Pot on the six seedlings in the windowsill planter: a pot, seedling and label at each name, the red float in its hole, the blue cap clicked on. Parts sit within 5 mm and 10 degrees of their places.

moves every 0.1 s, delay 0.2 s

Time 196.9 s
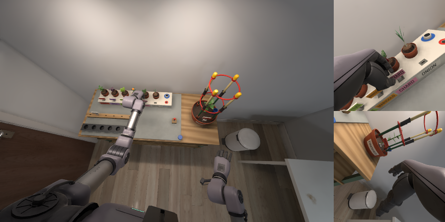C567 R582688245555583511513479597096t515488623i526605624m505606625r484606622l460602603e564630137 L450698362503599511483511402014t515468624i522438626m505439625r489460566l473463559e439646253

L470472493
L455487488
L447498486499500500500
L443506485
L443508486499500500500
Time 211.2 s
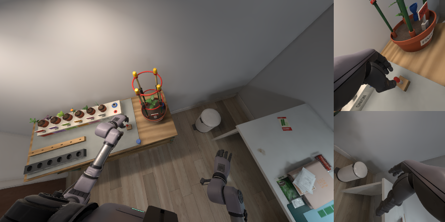C566 R583687248555583512511479597096t515488623i526605624m505606625r484606622l460602603e568629139 L422701311500600500478500403026t515474624i522433625m505433626r489460566l473462560e404644208

L500518500t500497500i500502500m500502500
L500516500t500494500i500505500m500506500
L500511500t500494500
L500505500t500495500i500505500m500506500
Lt500495500i500505500m500506500
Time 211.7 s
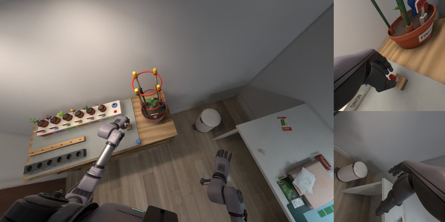C566 R583687248555583512511479597096t515488623i526605624m505606625r484606622l460602603e568629139 L422708310500600500478500403019t515470625i522436625m505436626r489460566l473462560e407645208

Lt500495500i500505500m500506500
Lt500499500i499506500m500506500
Lt500496498i500502499m500502498
Lt501489496i500503498m500503497r500500498l500500498
Lt502483494i500504497m500504496r500500497
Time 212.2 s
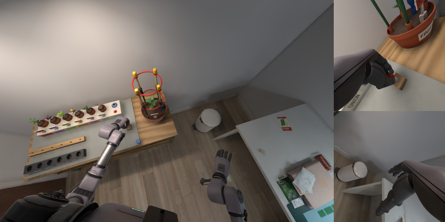C566 R583687248555583512511479597096t515488623i526605624m505606625r484606622l460602603e568629139 L422709311500600500478500403010t515468625i521442626m505443626r489460566l473462560e407645208

Li500506498m500506497l500500497
L500497500i499507498r500500497
L500492500t501487496r500500497l500500498
L499483501i499508497m500507497l500500498
L498472502r500500497l500500498
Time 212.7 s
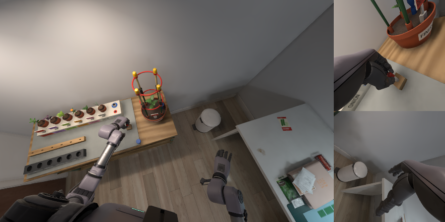C566 R583687248555583512511479597096t515488623i526605624m505606625r484606622l460602603e568629139 L422708310500600500478500403008t515464624i522440625m505442625r489460562l473462556e407645208

L491469509
L480471520r500499497l500499498
L470475532
L464477538
L462480540r500499499l500499498
